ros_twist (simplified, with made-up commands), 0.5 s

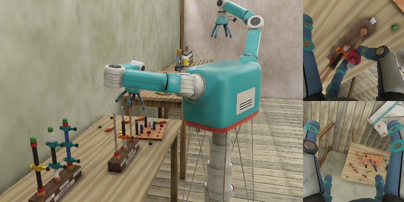R 316 -479 615, 0 0 -100, 0 100 0, 126, tips 0 -73 123, 72 0 123, 0 72 123, -72 0 123. L 416 284 278, 15 16 -97, 47 -88 -7, 20, tips 0 17 123, 81 0 119, 0 -16 123, -81 0 119. Base. Camera -717 1253 728, 68 -68 -28, -71 -70 -2

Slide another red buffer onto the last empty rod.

right_twist: {linear: {x: 0.000, y: 0.000, z: 0.000}, angular: {x: 0.00, y: 0.00, z: 0.00}}
right_gripper: {position: 0.126}
right_thumb: {thumb_x: 0.000, thumb_y: 0.000, thumb_z: 0.000}
right_index: {index_x: 0.000, index_y: 0.000, index_z: 0.000}
right_middle: {middle_x: 0.000, middle_y: 0.000, middle_z: 0.000}
right_ring: {ring_x: 0.000, ring_y: 0.000, ring_z: 0.000}
left_twist: {linear: {x: -0.002, y: -0.003, z: -0.033}, angular: {x: 0.46, y: -0.40, z: -0.07}}
left_gripper: {position: 0.005}
left_thumb: {thumb_x: 0.000, thumb_y: 0.000, thumb_z: 0.000}
left_index: {index_x: 0.000, index_y: 0.000, index_z: 0.000}
left_middle: {middle_x: 0.000, middle_y: 0.000, middle_z: 0.000}
left_ring: {ring_x: -0.002, ring_y: 0.000, ring_z: -0.002}
cmd_vel: {linear: {x: 0.000, y: 0.000}, angular: {z: 0.000}}
